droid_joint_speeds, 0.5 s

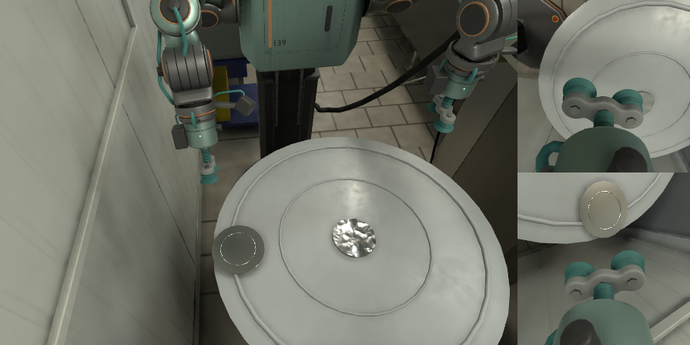R joints 155 -13 -17 114 -25 -14 95, 570 -241 1203, 46 6 -89, 89 3 46, 40. L joints 146 17 44 95 61 -50 61, 529 179 1259, 0 -1 -100, 99 -14 0, 40. Torso joints 778. Camera 961 -167 1699, -61 2 -79, 8 100 -4

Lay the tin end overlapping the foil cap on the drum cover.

[-0.29, 0.15, 0.40, 0.27, 0.53, 1.19, 0.10, 0.00, 0.00, 0.00, 0.00, 0.00, 0.00, 0.00, 0.00, 0.00, 0.000]
